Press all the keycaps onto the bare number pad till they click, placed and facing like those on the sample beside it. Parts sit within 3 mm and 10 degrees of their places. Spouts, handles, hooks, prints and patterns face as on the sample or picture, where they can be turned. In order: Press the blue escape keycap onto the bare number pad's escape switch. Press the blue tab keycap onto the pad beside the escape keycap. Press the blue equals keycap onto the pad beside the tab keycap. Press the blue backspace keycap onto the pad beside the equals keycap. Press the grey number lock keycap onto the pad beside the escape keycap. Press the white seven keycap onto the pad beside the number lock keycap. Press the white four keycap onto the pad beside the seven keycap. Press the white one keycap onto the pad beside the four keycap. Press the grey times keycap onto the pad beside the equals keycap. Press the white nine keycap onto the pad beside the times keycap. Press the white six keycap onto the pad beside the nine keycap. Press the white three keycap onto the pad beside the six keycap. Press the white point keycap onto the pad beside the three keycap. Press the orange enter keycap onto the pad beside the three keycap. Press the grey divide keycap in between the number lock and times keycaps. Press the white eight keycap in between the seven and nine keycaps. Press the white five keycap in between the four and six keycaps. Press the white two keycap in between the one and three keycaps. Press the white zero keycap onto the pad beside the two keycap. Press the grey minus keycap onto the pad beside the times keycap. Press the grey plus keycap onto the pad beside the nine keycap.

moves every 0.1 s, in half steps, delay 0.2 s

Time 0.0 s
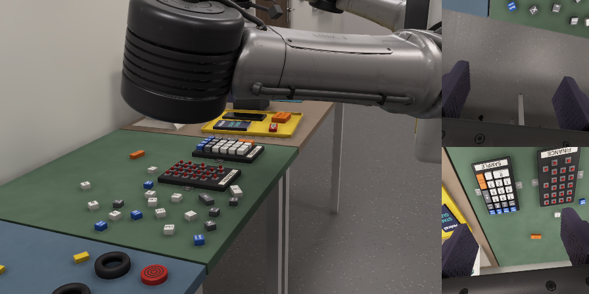C519 R508541531500600500462500408094e573506580 L494548436500600500538500592094e489514355

hold
B500500503
B500500511
B501500523
B502500536
B502500547
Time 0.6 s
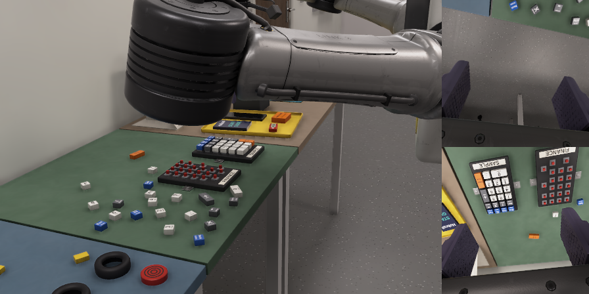C519 R507541530500600500463500407094e571506579 L494548434500600500537500593094e490514353

B502500557
B502500565
B503499572
B503499577
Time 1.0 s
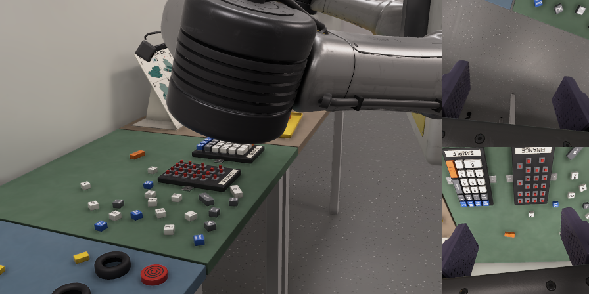C519 R494541515500600500477500403094e553506574 L496548418500600500523500597094e502514340

B503499581
B503499582
B503499582
B503499579
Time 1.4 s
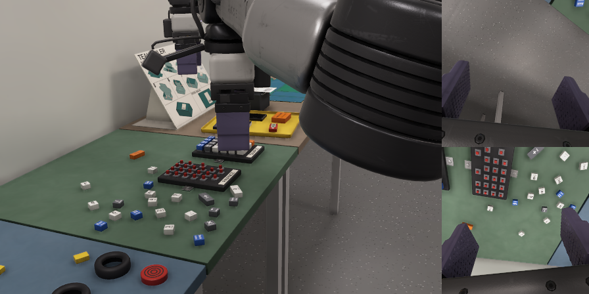C519 R479541489500600500499500400094e525506560 L503548395500600500501500600094e526514320

B503499576
B503498570
B502498562
B502499553
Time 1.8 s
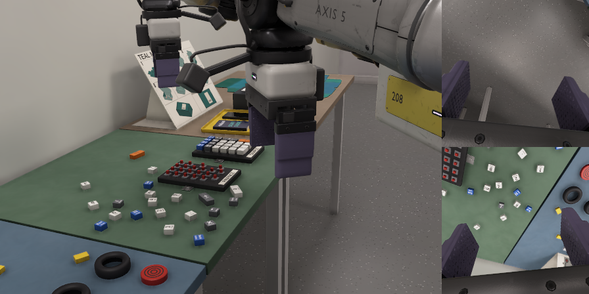C519 R471541460500600500522500402094e499506539 L515548374500600500478500598094e555514306

B501499544
B501499533
B501500521
hold
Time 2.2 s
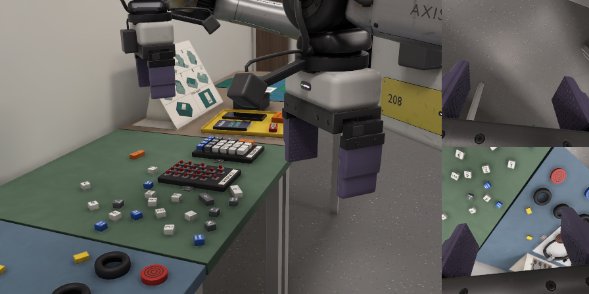C519 R470541441500600500536500407094e484506522 L526548362500600500464500593094e577514301

hold
hold
hold
hold
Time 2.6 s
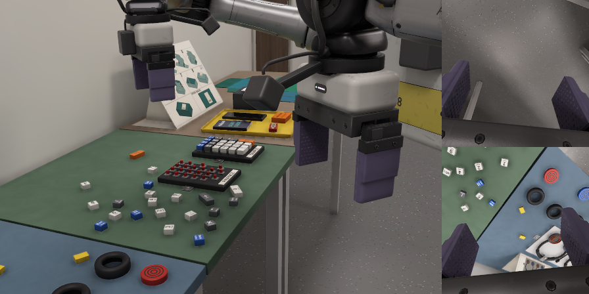C519 R470541438500600500538500408094e481506518 L528548360500600500462500592094e582514300

hold
hold
hold
L500498500
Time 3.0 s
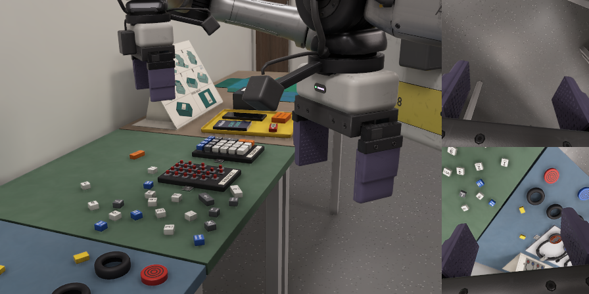C519 R470541438500600500538500408094e481506518 L528548360500600500462500592094e582514300

L500494500
R500502500e498494501 L500488500e500488500
Re498490501 L500482500e500480500
Re497486502 L500476500e500474500
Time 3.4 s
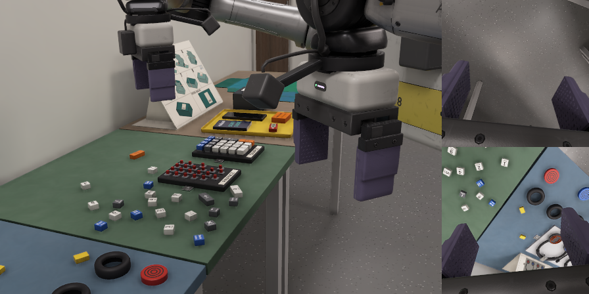C519 R470541438500600500538500408094e481506518 L528547360500600500462500592094e582514300

Re497486502 L500474500e500472500
Re497482502 L500466500e500466500
Re497480502 L500464500e500464500
Re497478502 L500460500e500460500
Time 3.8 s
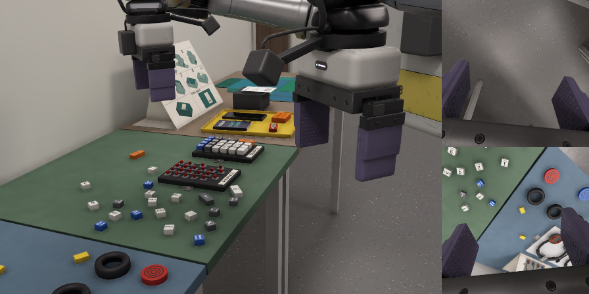C519 R470541438500600500538500408094e481504518 L528542360500600500462500592094e582509300

Re497476502 L500458500e500456500
Re497478502 L500456500e500454500
Re497476502 L500456500e500454500
Re498476501 L500456500e500456500
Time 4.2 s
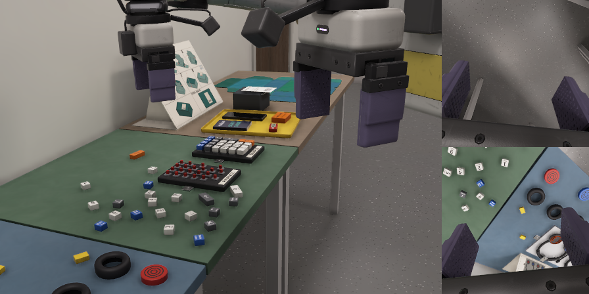C519 R470541438500600500538500408094e480499519 L528533360500600500462500592094e582501300

Re498478501 L500458500e500458500
Re497480500 L500460500e500460500
Re497480500 L500462500e500462500
Re498482501 L500466500e500468500
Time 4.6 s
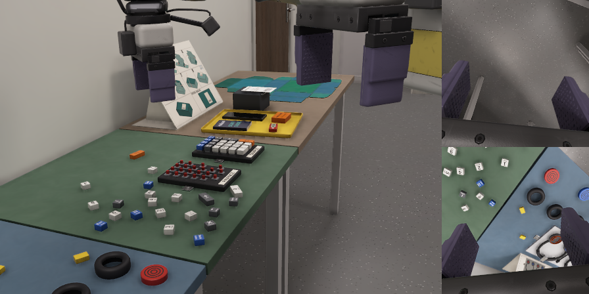C519 R470541438500600500538500408094e480495519 L528524360500600500462500592094e582491300

Re500484500 L500472500e500472500
R500498500e500488500 L500478500e500476500
Re500490500 L500482500e500482500
L500488500e500488500
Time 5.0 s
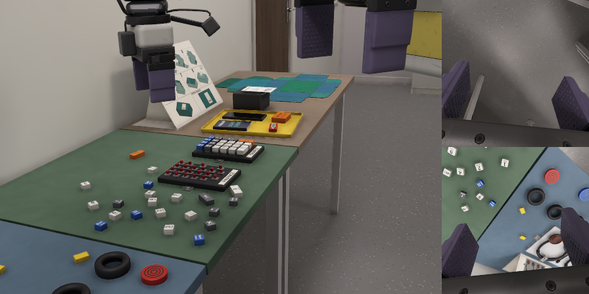C519 R470541438500600500538500408094e479491519 L528518360500600500462500592094e582484300

hold
hold
hold
hold
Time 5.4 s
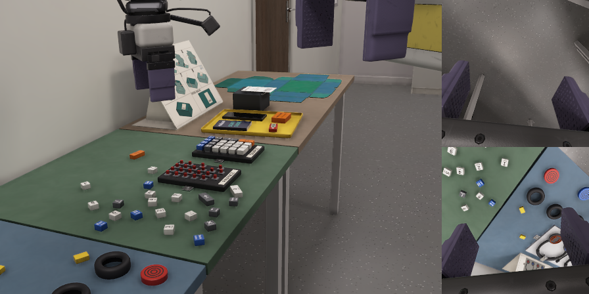C519 R470541438500600500538500408094e479489519 L528515360500600500462500592094e582481300

R492504503500496500460
R483512507500490500460
R468530513500482500460
R454548518500474500500
R445574522500470500460
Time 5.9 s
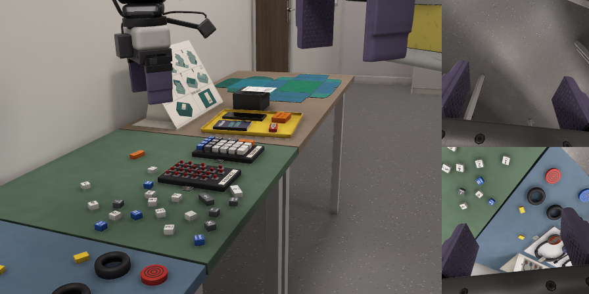C519 R467543439500600500543500410094e479490519 L528516360500600500462500592094e582482300

R440598523500468500460
R440624523500466500460e500558493
R440640523500466500463e501560487
R440642523500466503500e500566476
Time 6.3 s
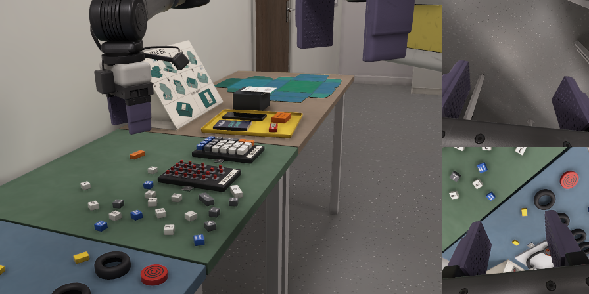C519 R456560443501600500561500421058e479498520 L528516360500600500462500592094e582482300

R440632523500468503500e502566472
R444614521498468501500e502556469
R447596518500470500500
R459574515500478503500
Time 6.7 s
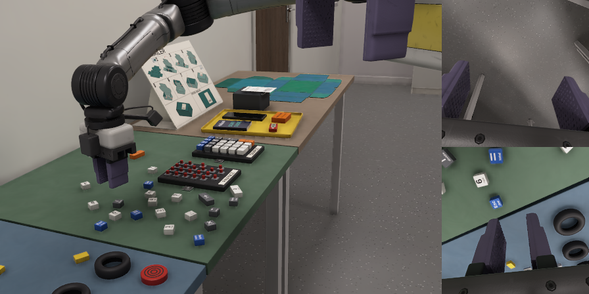C519 R444588448500600500578500438026e480511516 L528515360500600500462500592094e582481300

R474558509500486503500
R488542504
R496528498500498500500
R499514498
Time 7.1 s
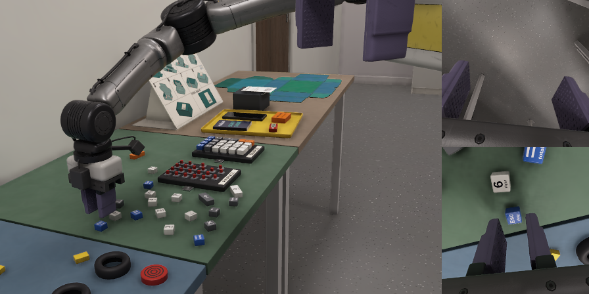C519 R436603451500600500586500450026e480520510 L528516360500600500462500592094e582481300

hold
hold
hold
R500510500500502500500
R500520500500504500486
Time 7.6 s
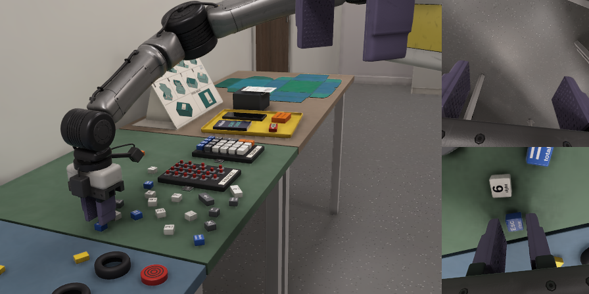C519 R436606451500600500587500450026e481522509 L528516360500600500462500592094e582481300

R500518500
hold
hold
hold
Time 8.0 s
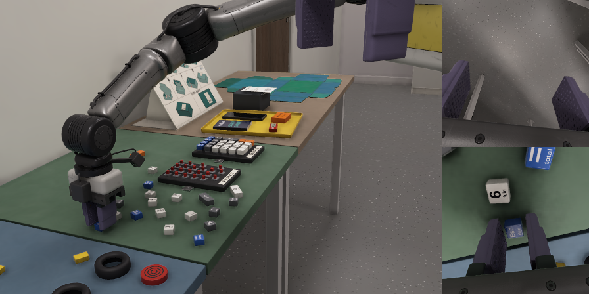C519 R436609451500600500586500448025e481524507 L528516360500600500462500592094e582481300

hold
R501498502500500500493
R500484500
R501466502
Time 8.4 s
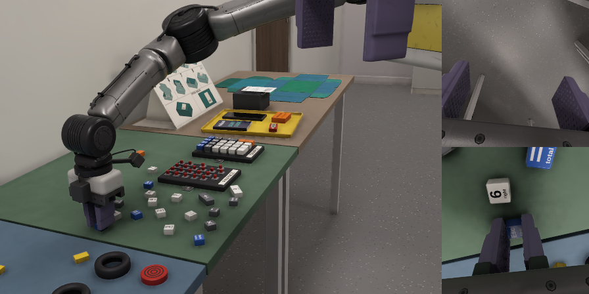C519 R436609451500600500586500448017e481524507 L528516360500600500462500592094e582481300

R503448510
R511442526500498500500e497458547
R525454559500496500500
R541472591499494498500
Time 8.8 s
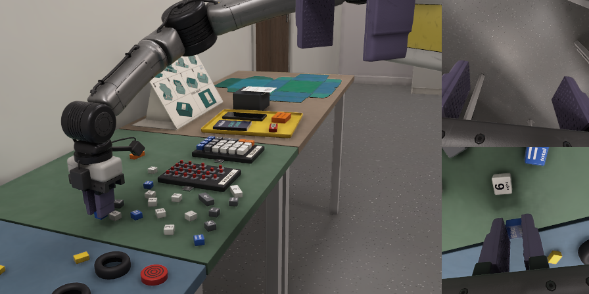C519 R436602452500600500586500448017e481521511 L528515360500600500462500592094e582481300

R554490616499492498500
R559498627500490500500
R562506631502490499500e557480617
R562510631500492497500e560476607
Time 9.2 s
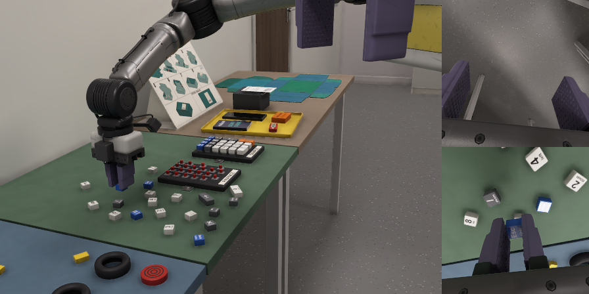C519 R446595472499600500588500453017e485514530 L528516360500600500462500592094e582482300

R558512626499492498500
R553512615500492500500 L500500500
R540508587502494499500
R524508554502496499500
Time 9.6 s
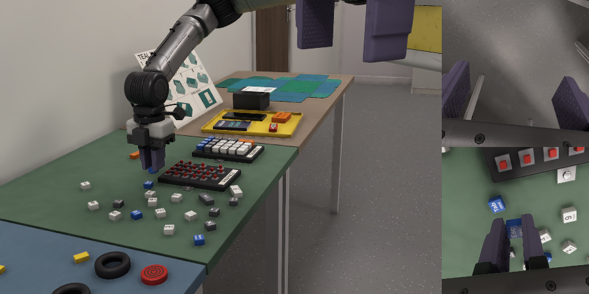C519 R458597498500600499591500459017e497510553 L528516360500600500462500592094e582482300

R510504525
hold
hold
hold
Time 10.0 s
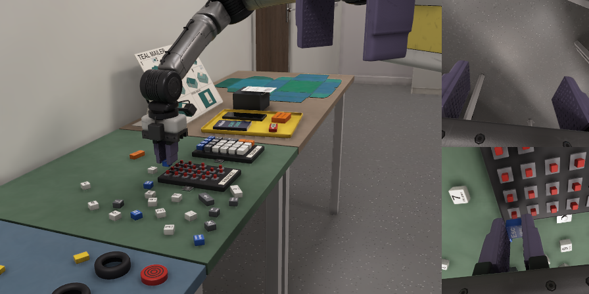C519 R463599508500600500592500461017e505508562 L528515360500600500462500592094e582482300

R497510500
R498520501
R501524502
R501522502
R503516500
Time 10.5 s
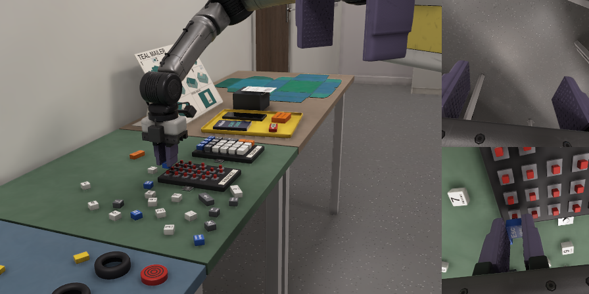C519 R463600509500600500592500461017e505509562 L528515360500600500462500592094e582482300

R507516500
R509522499
R509530499
R510530497
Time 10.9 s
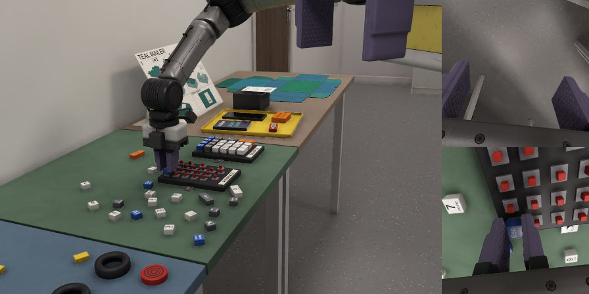C519 R463604509500600500592501461017e504510561 L528515360500600500462500592094e582482300

hold
hold
hold
R506516498
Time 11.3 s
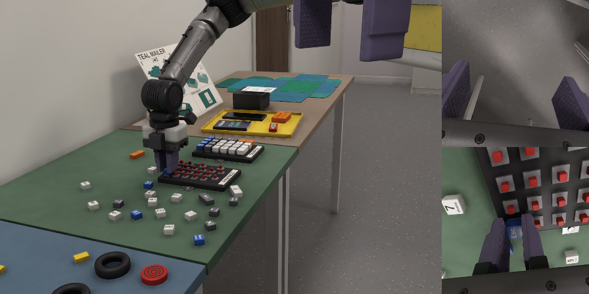C519 R463604509499600500592501461017e504511561 L527516361500600500462500592094e582482300

R502504499500500500510
R500502500500500500509
hold
hold
R502498499
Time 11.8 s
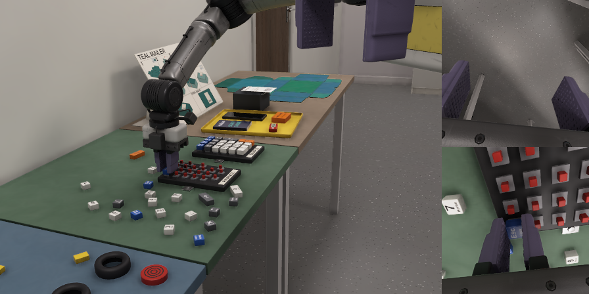C519 R463604509499600500592501461019e504511561 L528516360500600500462500592094e582482300

R502490499
R499480498
R494474495500498500500
R486478488500494500500
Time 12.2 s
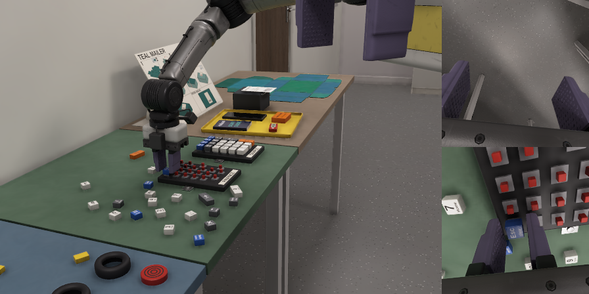C519 R463604509500600500592500461026e505510561 L528515360500600500462500592094e582482300

R468490469500488500500e472496471
R451504456500482500500
R451516456500482500500
R466528470500488500500
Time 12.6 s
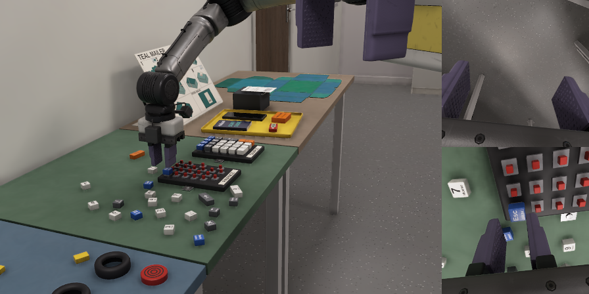C519 R460600506500600500594500465026e503509559 L528515360500600500462500592094e582482300

R485532486500494500500
R497528495
R499516498
R500506500
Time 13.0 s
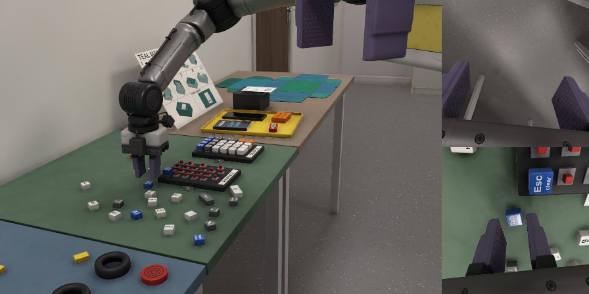C519 R452604499500600500596500474026e496513551 L528515360500600500462500592094e582482300

hold
hold
hold
R498508501
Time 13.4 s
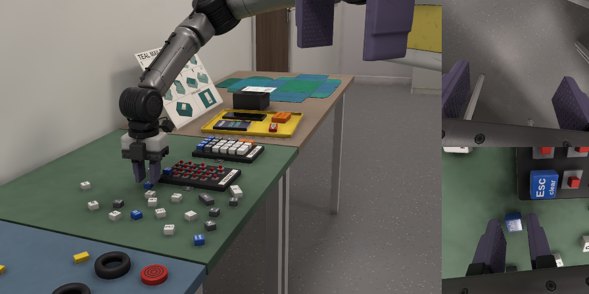C519 R452606499500600500597500474026e496514550 L528515360500600500462500592094e582482300

R500516503500502500485
R500514503
hold
hold
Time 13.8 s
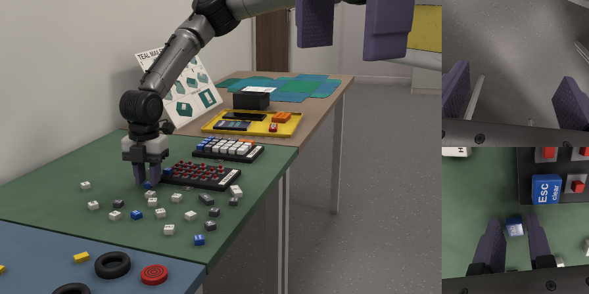C519 R452609500500600500596500473026e496514550 L528515360500600500462500592094e582482300

hold
hold
R500496500
R500484500500500500493
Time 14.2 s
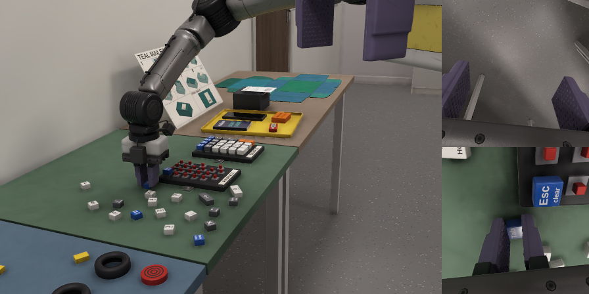C519 R452609500500600500596500473017e496515550 L528515360500600500462500592094e582482300

R500468500
R500452500
R502446503
R514462517500504500500
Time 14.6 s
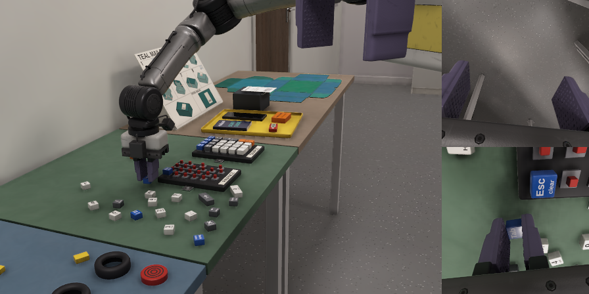C519 R452604500500600500596500473017e496513551 L528515360500600500462500592094e582482300

R529482533500508500500
R547498552499512498500
R555504564499516498500
R548506557500514500500
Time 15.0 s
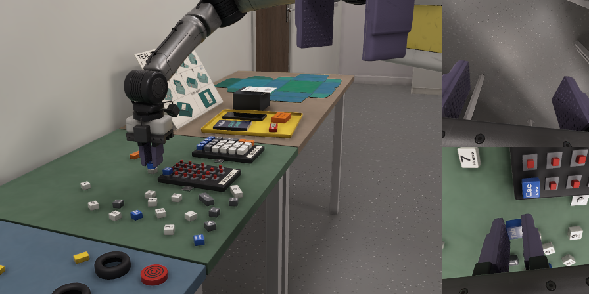C519 R455597503499600500596501470017e500509557 L528515360500600500462500592094e582482300

R534506537500510500500
R514502517
R503500505
R500500500
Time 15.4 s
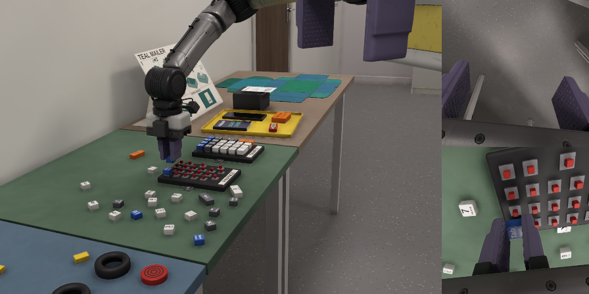C519 R465598514500600500592500461017e509508566 L528515360500600500462500592094e582482300

hold
R500502500
R500512500
R500522500e491504491
R501524502e491504491
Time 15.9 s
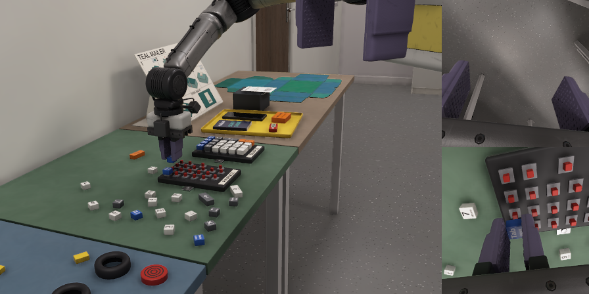C519 R465599514500600500592500461017e510507566 L528515360500600500462500592094e582482300

R501520502e491504491
R503514500
R506508498
hold
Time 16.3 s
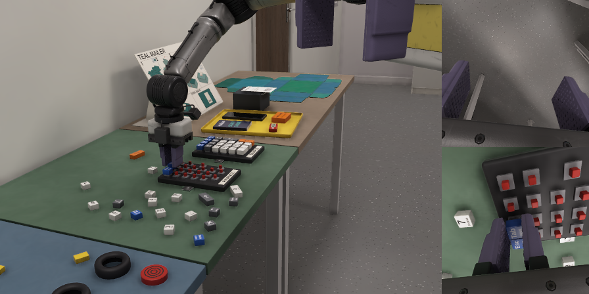C519 R465603515500600500592500461017e508508565 L528516360500600500462500592094e582481300

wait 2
R502502499502500499510
R500502500502500499509
hold
R500500500
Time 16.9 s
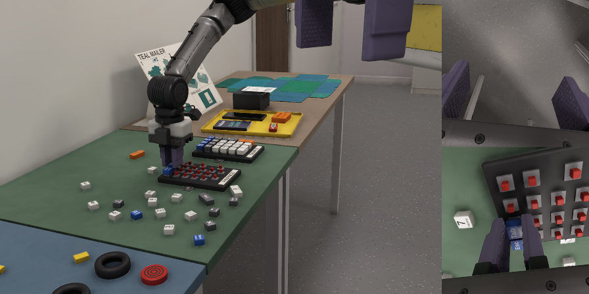C519 R465603514499600500592501461017e508508565 L528515360500600500462500592094e582481300

R500494500
R500488500500500500483
hold
R498496501
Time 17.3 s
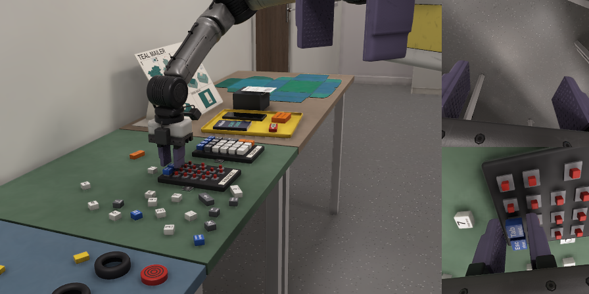C519 R465603514500600500592500461026e508508565 L528515360500600500462500592094e582481300

hold
hold
R502506499
R500516497
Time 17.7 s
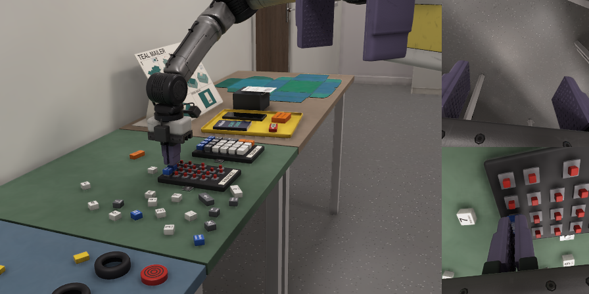C519 R465602515500600500592500461005e508508565 L528515360500600500462500592094e582481300

R505526497
R508530497
R509530499
hold
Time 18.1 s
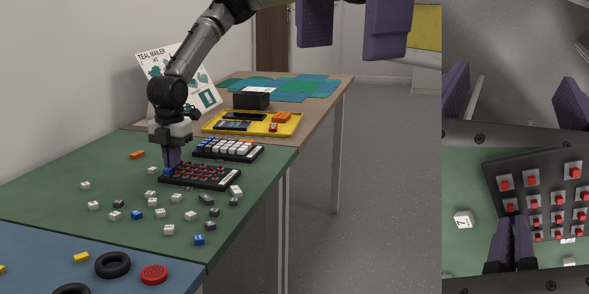C519 R465603514499600500592501461005e508509564 L528515361500600500462500592094e582481300

hold
hold
R503512498
R499496498502500499521
R497486495
